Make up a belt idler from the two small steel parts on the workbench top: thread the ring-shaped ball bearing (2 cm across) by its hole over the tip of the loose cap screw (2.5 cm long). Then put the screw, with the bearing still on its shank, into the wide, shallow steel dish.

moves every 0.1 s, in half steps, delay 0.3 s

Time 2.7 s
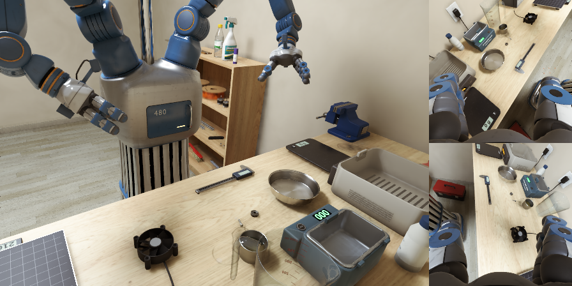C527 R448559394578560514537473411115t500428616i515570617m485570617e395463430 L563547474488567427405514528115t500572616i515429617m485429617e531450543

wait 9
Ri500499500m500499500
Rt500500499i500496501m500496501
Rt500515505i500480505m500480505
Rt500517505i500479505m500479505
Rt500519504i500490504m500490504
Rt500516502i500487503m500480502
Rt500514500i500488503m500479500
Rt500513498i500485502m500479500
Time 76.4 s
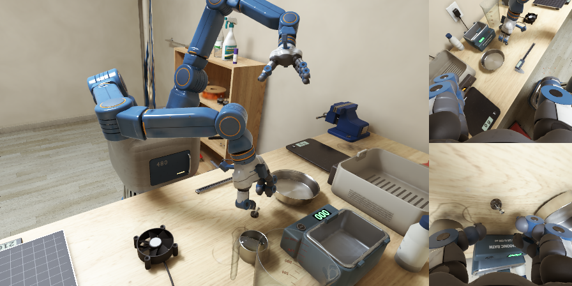C527 R537607389533594492562485577038t500469608i515529609m485529610e449567420 L563547474488567427405514528115t500572616i515429617m485429617e507493557

hold
hold
hold
hold
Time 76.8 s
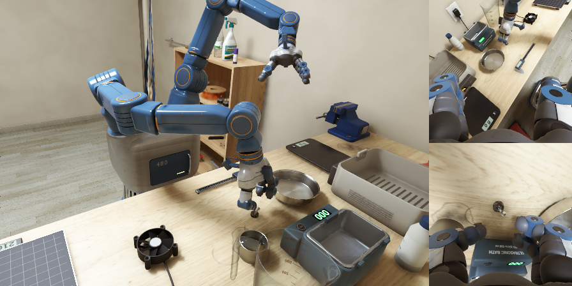C527 R537607389527596493562488578038t500469608i515529609m485529610e451566421 L563547474488567427405514528115t500572616i515429617m485429617e508493557

hold
hold
R500514500
R500528500
R500534500
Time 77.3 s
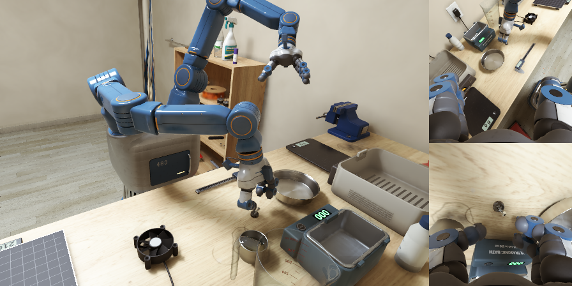C527 R537607389528596493562488577038t500469608i515529609m485529610e451566421 L563547474488567427405514528115t500572616i515429617m485429617e508493557

R500534500
R498532499
R498526499
R500516500
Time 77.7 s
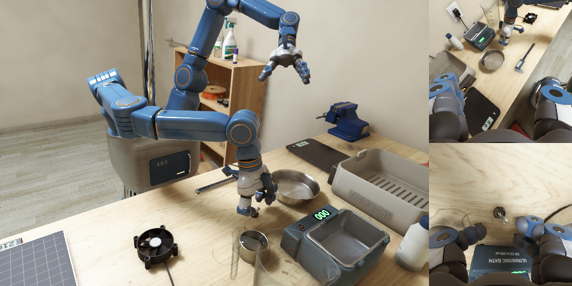C527 R538614389527596493562488577038t500469608i515529609m485529610e451569420 L563547474488567427405514528115t500572616i515429617m485429617e508493557

R499510502
hold
hold
Rt500502501i500497500m500497500
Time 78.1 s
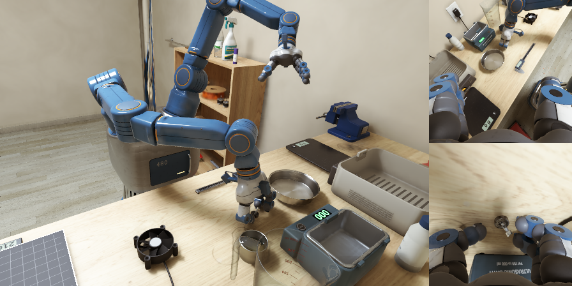C527 R537618388528596492562488577038t500469607i515529609m485529610e450571420 L563547474488567427405514528115t500572616i515429617m485429617e508493557

Rt500504501i500495500m500495500
Ri500495500m500495500
R501504503502500501500t500504501i500495500m500495500
Rt500505501i500495500m500494500
Rt500505500i500495500
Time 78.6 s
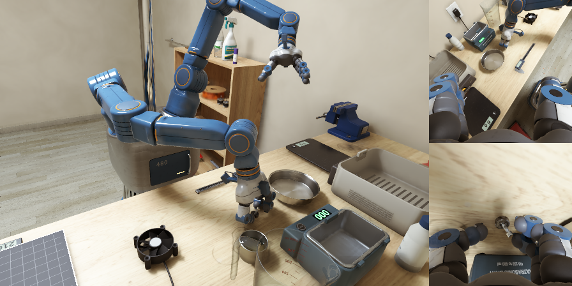C527 R537618388527596492562488577031t500472608i515526610m485526610e450571420 L563547474488567427405514528115t500572616i515429617m485429617e508493557

Rt500505500i500495500m500494500
Rt500505500i500495500m500494500
Rt500505501i500495500m500494500
Rt500504500i500494499m500494499
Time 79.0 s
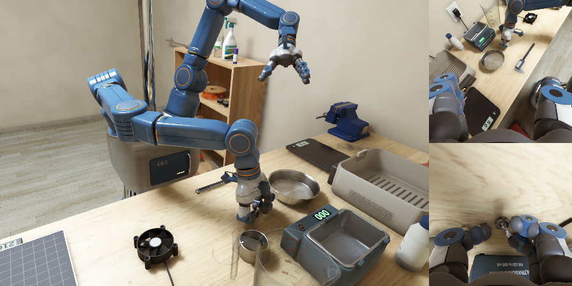C527 R537618388527596493562489577023t500477608i515522610m485522610e451571420 L563547474488567427405514528115t500572616i515429617m485429617e508493557

R502500501t500505500i500494499m500494500
Rt500501500i500499499m500493502
Rt500499500m500493502
Rt500499500i500500499m500493501
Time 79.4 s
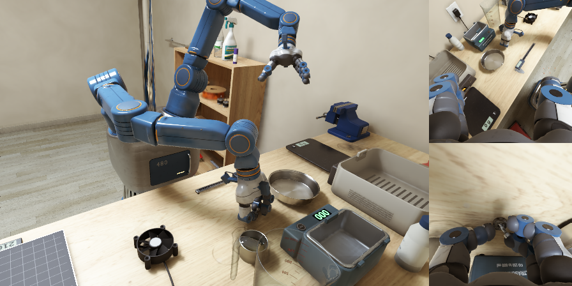C527 R537618389527596493562488577012t500482608i515517610m485516610e451572420 L563547474488567427405514528115t500572616i515429617m485429617e508493557

Rt500501500i500498499m500497499
Rt500503499i500497499m500499498
Ri500496498m500500497
hold
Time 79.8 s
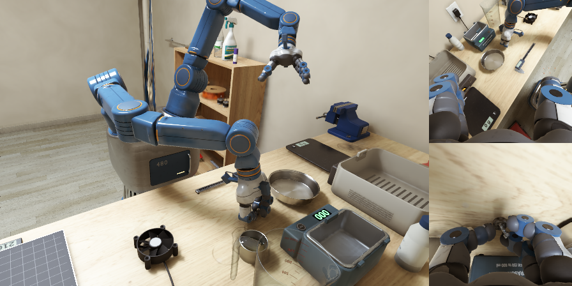C527 R538618389527596493562488577009t500482608i515518610m485509612e451572420 L563547474488567427405514528115t500572616i515429617m485429617e508493557

Rm500500499
hold
hold
hold
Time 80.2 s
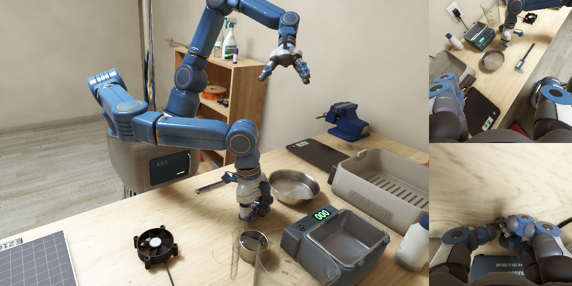C527 R537618389527596493562488577007t500484607i516518610m485508609e451571420 L563547474488567427405514528115t500572616i515429617m485429617e508493557

R500496500
R500492500
R500486500
R499482502t500501499i499497498m500501501e498500499
R499480502
R500478500
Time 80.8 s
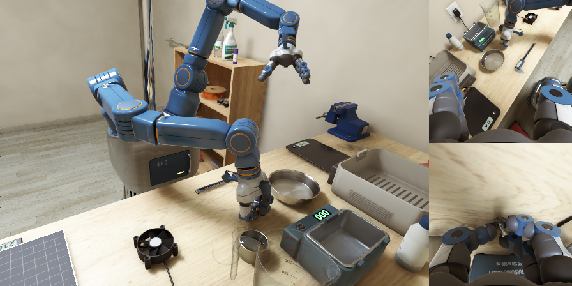C527 R537617389527596493562488577007t500483608i516517610m485508609e451571420 L563547474488567427405514528115t500572616i515429617m485429617e508493557

R500474500
R500472500
R500472500
R500482500
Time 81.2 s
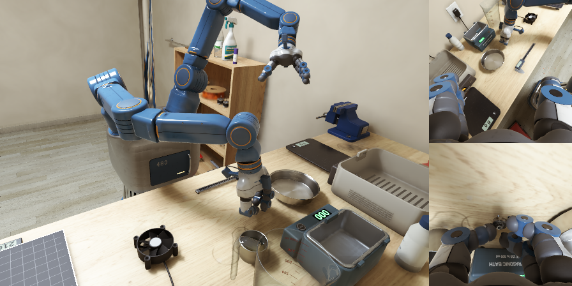C527 R537613389527596493562488577008t500483608i515517610m485509610e451570421 L563547474488567427405514528115t500572616i515429617m485429617e508493557

hold
R499498502
hold
hold
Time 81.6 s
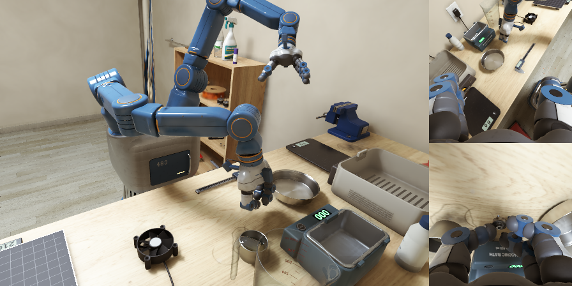C527 R537608388527596493562488577008t500483608i515517610m485509610e452567421 L563547474488567427405514528115t500572616i515429617m485429617e508493557

R504468505497504493500
R511442512494506484500
R529446529491508477500
R547470549490512472500
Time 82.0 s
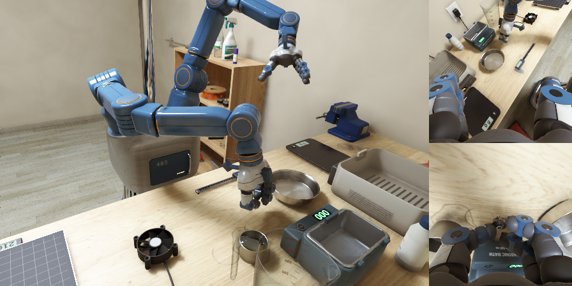C527 R538606389529595492563488577008t500483608i515517610m485509610e451566420 L563547474488567427405514528115t500572616i515429617m485429617e508493557

R559486559490512469500
R562496562490512469500e498520499
R561500563488512468500e508522503
R561500563488512468500e514522507 Le498500499
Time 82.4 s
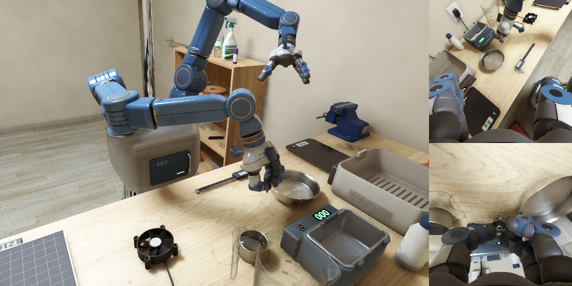C527 R545598396544589484565481573008t500483608i515517610m485509610e447564419 L563547474488567427405514528115t500572616i515429617m485429617e508493557

R562504562491510470500
R563510557492510473500
R555536537494506484500
R545552516
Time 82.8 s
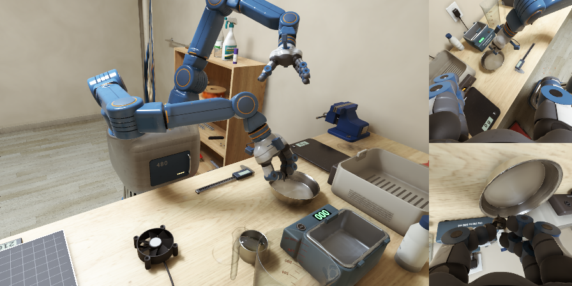C527 R559598410561574472566472569008t500483608i515517610m485509610e448569419 L563546474488567427405514528115t500572616i515429617m485429617e507494557

R529552500i501497499
R515540496t500502499
R505524496
R500510500t500501499
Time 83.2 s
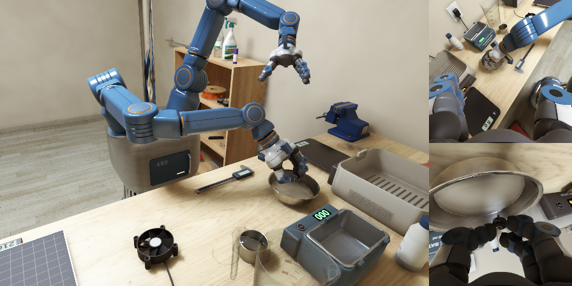C527 R570608416567567468566468568008t500483608i515517610m485509610e457575425 L563547474488567427405514528115t500572616i515429617m485429617e507493557

R497506501
R494506501
R493506503i499498498
R492506504
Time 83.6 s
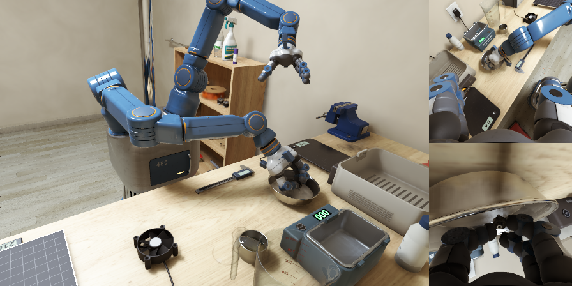C527 R571611416567567467566468568007t500483608i516517610m485509610e458577425 L563547474488567427405514528115t500572616i515429617m485429617e507493557

R493504503
hold
hold
hold
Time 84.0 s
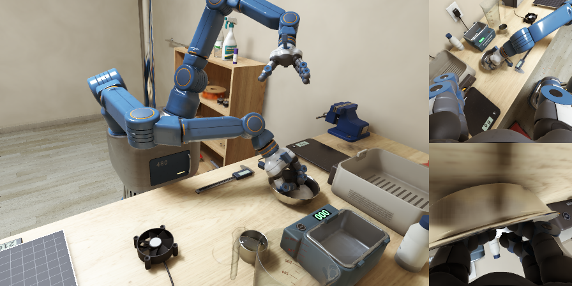C527 R570613417567567468566468568008t500483608i516516610m485509610e457578425 L563547474488567427405514528115t500572616i515429617m485429617e507493557

Ri500499499
Rt500501500i501500500
Rt500499500i500501500m500502498
Rt500498500i500502500m500503498
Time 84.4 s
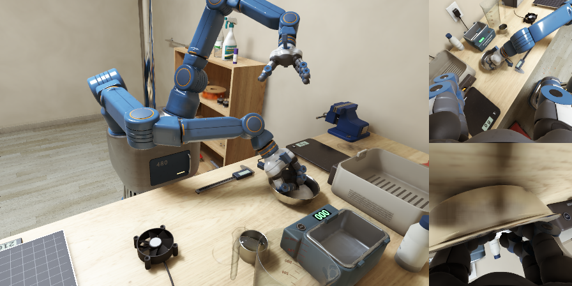C527 R570613416567567468566468568008t500483608i515517610m485509610e457578424 L563547474488567427405514528115t500572616i515429617m485429617e507493557

Rt500497500i500503500m500504499
Rt500497500i500503500m500509500
Rm500508501
hold
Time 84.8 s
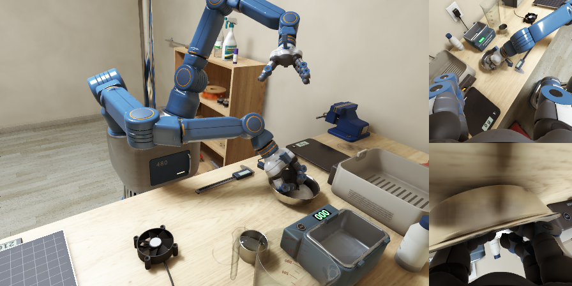C527 R570613416567567468566468568010t500482608i516518610m485510608e457578424 L563547474488567427405514528115t500572616i515429617m485429617e507493557

hold
hold
hold
Rm500501500
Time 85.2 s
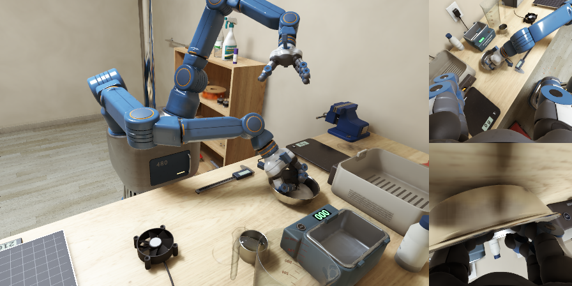C527 R570613416567567468566468568017t500480608i516520610m485518609e457578424 L563547474488567427405514528115t500572616i515429617m485429617e507493557

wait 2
R496472502t500494500i499505499m500506500
R492444504t500488500i499511499m500511500
R480432511t500487500i500513500m500513500
R470434516t500490500
R458444520
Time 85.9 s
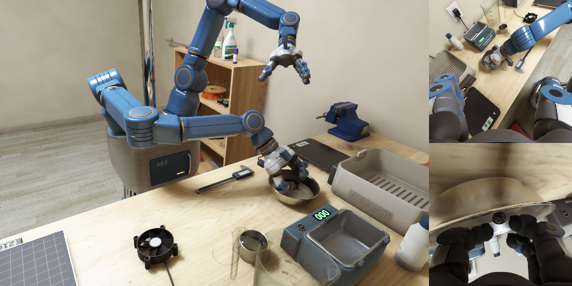C527 R569609417567567467566468568021t500477608i515521609m485521609e456577424 L563547474488567427405514528115t500572616i515429617m485429617e507493557

R450454524i500503500
R445462528e463492480
R445464528e468516483 Le500500500
R454470522e477526487
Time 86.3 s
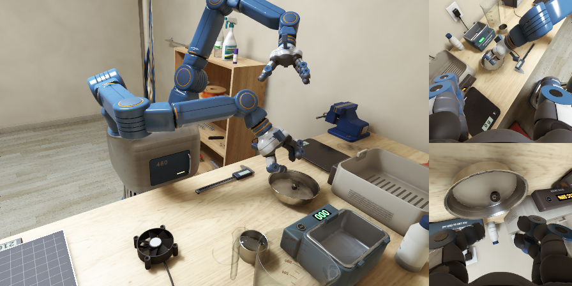C527 R560595421567567467566468568044t500466608i515533610m485532609e450568420 L563547474488567427405514528115t500572616i515429617m485429617e507493557

R465476515e489528495
R482488509
hold
hold
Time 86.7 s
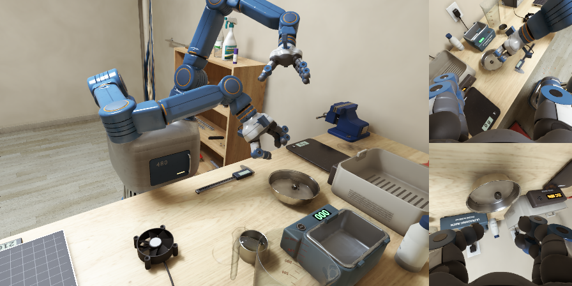C527 R550588426567567468566468568045t500466608i515533609m485533609e444572417 L563547474488567427405514528115t500572616i515429617m485429617e507493557

hold
hold
hold
hold
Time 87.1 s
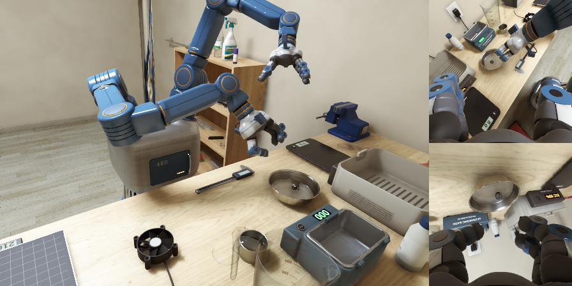C527 R550588426567567468566468568045t500466608i515533609m485533609e444573417 L563547474488567427405514528115t500572616i515429617m485429617e507493557

hold
hold
hold
hold
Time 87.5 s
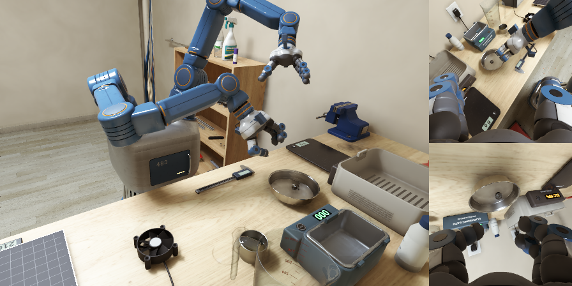C527 R550588426567567468566468568045t500466608i515533609m485533609e444573417 L563547474488567427405514528115t500572616i515429617m485429617e507493557

hold
hold
hold
hold
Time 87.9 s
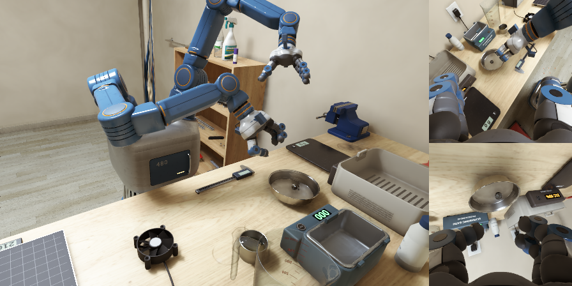C527 R550588426567567468566468568045t500466608i515533609m485533609e444573417 L563547474488567427405514528115t500572616i515429617m485429617e507493557

done
